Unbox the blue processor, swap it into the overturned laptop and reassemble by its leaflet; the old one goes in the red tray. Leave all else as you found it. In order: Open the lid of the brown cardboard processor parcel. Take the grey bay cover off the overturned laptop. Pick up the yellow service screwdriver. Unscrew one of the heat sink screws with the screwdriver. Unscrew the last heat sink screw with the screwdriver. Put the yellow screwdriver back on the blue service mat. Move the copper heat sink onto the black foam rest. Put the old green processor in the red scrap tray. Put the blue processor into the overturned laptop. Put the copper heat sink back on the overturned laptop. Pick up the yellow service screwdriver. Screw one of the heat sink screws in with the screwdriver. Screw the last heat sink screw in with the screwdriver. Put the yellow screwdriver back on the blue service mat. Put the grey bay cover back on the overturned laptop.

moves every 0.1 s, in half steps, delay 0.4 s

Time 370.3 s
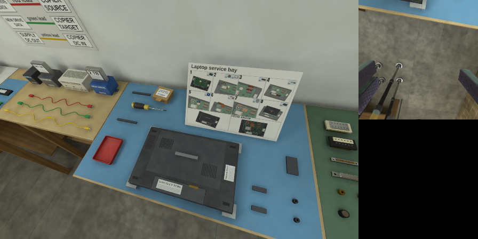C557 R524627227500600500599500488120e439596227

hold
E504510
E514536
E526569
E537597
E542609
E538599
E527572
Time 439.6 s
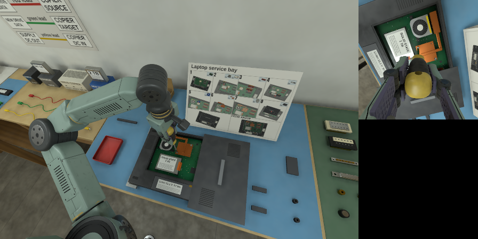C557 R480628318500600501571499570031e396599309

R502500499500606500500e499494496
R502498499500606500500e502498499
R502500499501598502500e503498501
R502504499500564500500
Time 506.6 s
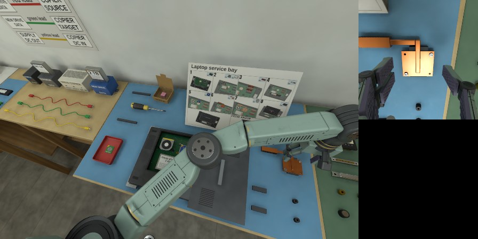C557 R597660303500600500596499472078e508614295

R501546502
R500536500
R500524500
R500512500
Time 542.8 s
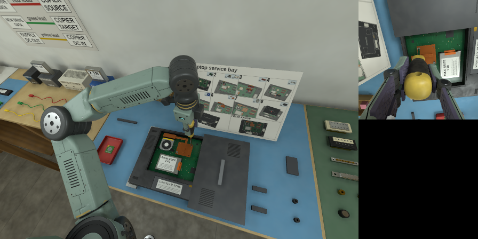C557 R497629325500600501441501419031e412595315

R497504497498618501500e494508502
R496504499498616501500e494506500
R496504499498616501500e492498496
R496504499498618501500e493502498
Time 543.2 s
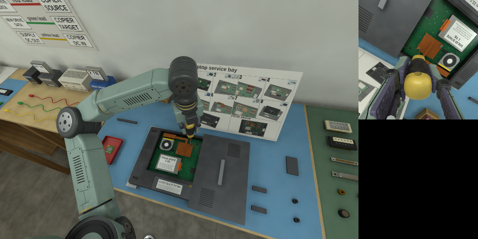C557 R497629324500600501400500492031e413599317

R496504499498620501500e496502499
R496504501498616501500e497498497
R497504503498618501500e499506503
R499504503499618503500e501506504
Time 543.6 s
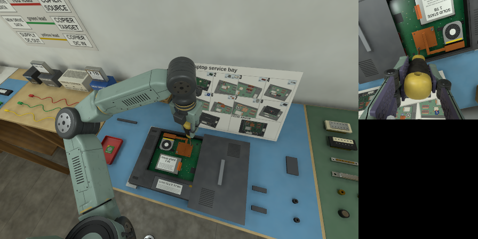C557 R496629324500600501430499571031e411600317

R499504503499618503500e500498500
R499504503499618503500e500500500
R499504504498618501500e500500500
R499504504498618501500e503502501
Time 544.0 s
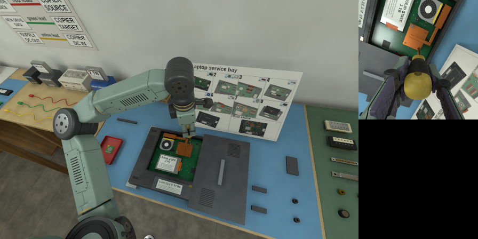C557 R495629324501600501508499600031e411600317

R501504504499618503500e503506503
R503504501501618502500e502498499
R503504501501612502500e506508506
R501504502500570500500
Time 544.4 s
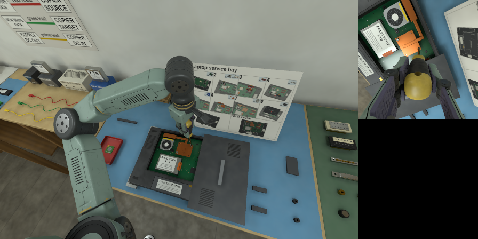C557 R495629325500600500581499559031e411600317

hold
hold
hold
R500496500
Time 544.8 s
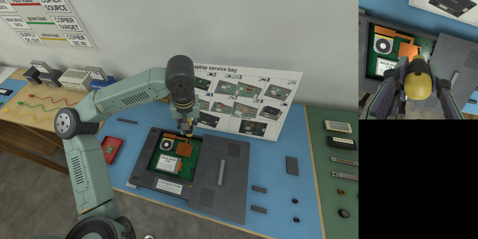C557 R496629325500600501598500482031e412602318

R500490500501494502500
R499490498500454500500
R497494497500408500500
R497498497500390500500e484446465
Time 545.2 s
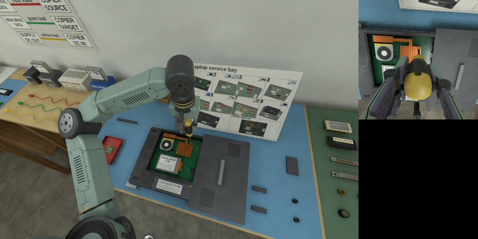C557 R496629326501600500597500478031e412602318

R497500499500386500500e487452469
R499498496499382498500e492478484
R501498496499382498500e497500499
R501500496500386500500e501506504
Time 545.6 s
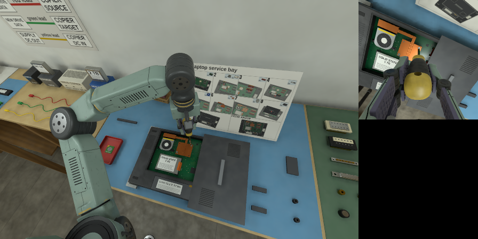C557 R495628325500600500595500532031e410594313

R501500497500384500500e500500500
R503500497500384500500e499494498
R503500497500384500500e503500501
R503500497500384500500e503502501
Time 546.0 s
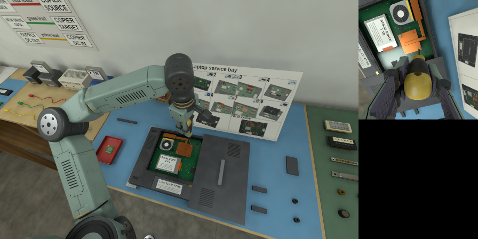C557 R495628324500600500536500593031e409591312

R504500499500384500500e501496497
R504498499500384500500e503498501
R504500499500386500500e504508507
R503500501500384500500e504506505
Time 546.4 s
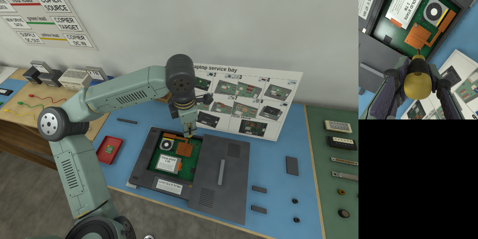C557 R496628324500600500453500588031e410591312

R503500503500382500500e504498501
R503498503500384500500e504498501
R503500503500384500500e503502503
R501500504500382500500e501494497
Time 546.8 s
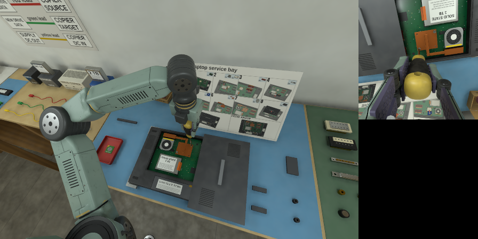C557 R497628324500600500402500521031e410591312

R501500504500384500500e501494497
R499498504500386500500e499484490
R499500504500390500500
R499504503500430500500
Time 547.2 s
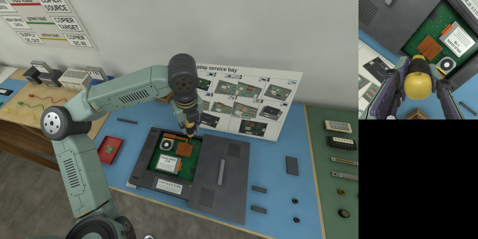C557 R497628324500600500421500439031e411590312

R500506500
R500508500
R500508500500508500500
R501506497500548500500e500530519
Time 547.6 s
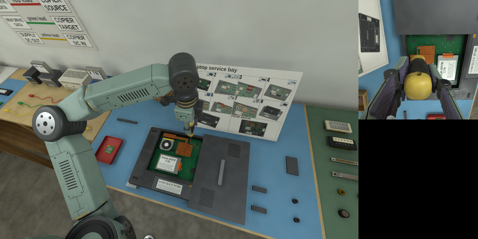C557 R497628325500600500480500402031e410585309

R501504496500592500500
R501504497498614501500
R499504496497616499500
R499504496499616498500e504544524
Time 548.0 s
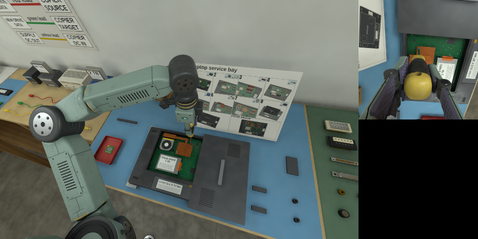C557 R497629325500600501468501405031e410588310

R499504496499620498500
R499504496498618501500e502524512
R497504497498618501500e495500498
R495504498498618501500e494504500
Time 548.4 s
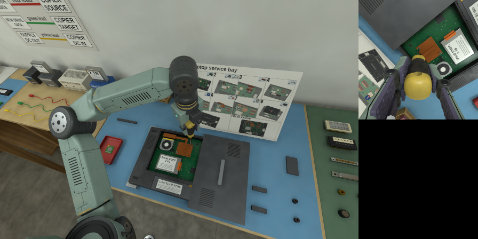C557 R497629324500600501408500460031e412597316

R496504499498620501500e494508502
R496504501498616501500e495500498
R496504501498618501500e495500498
R496504501498620501500e496502499
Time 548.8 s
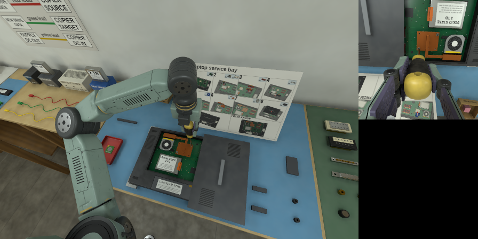C557 R497629324500600501411499545031e412600317

R496504501498620501500e497496497
R497504503498618501500e501506502
R499504503499616503500e501508504
R499504504499618503500e500498500
